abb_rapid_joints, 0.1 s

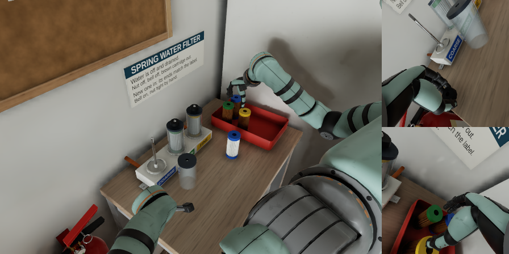R joints 42 16 -14 99 48 -118 70, 563 -155 141, 1 0 -100, 100 -7 1, 66, tips 13 0 105, 18 78 105, 3 78 105. L joints 5 73 -29 131 47 -65 70, 368 303 38, 0 0 -100, -99 14 0, 21, tips 12 -22 104, 18 -56 105, 3 -55 105. Torso joints 281. Base. Camera -13 420 670, 65 -42 -64, -55 -84 -1
T_ROB_R: MoveAbsJ [41.9,16.1,-14.2,99.5,47.9,-117.7,69.7], vmax, fine, tool0;
T_ROB_R: g_MoveTo 65.7;
T_ROB_R: Set_thumb [13.0,0.0,104.5];
T_ROB_R: Set_index [18.0,78.4,105.3];
T_ROB_R: Set_middle [3.2,78.2,105.4];
T_ROB_L: MoveAbsJ [5.4,73.1,-29.1,130.7,46.6,-64.7,70.4], vmax, fine, tool0;
T_ROB_L: g_MoveTo 20.9;
T_ROB_L: Set_thumb [11.9,-22.3,104.0];
T_ROB_L: Set_index [17.5,-56.3,104.9];
T_ROB_L: Set_middle [2.6,-55.3,104.6];
Set_torso [281.3];
Set_base [0.0,0.0,0.0];

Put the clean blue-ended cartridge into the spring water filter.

T_ROB_R: MoveAbsJ [38.5,13.0,-17.5,106.8,50.0,-123.0,71.6], vmax, fine, tool0;
T_ROB_R: Set_thumb [13.1,0.0,104.5];
T_ROB_R: Set_index [17.9,78.6,105.3];
T_ROB_R: Set_middle [3.3,78.2,105.3];
T_ROB_L: MoveAbsJ [5.4,73.2,-29.1,130.7,46.6,-64.7,70.4], vmax, fine, tool0;
T_ROB_L: g_MoveTo 5.6;
T_ROB_L: Set_thumb [15.1,-42.6,96.9];
T_ROB_L: Set_index [16.7,-40.3,99.1];
T_ROB_L: Set_middle [3.2,-50.4,103.0];
Set_base [0.0,0.1,0.0];
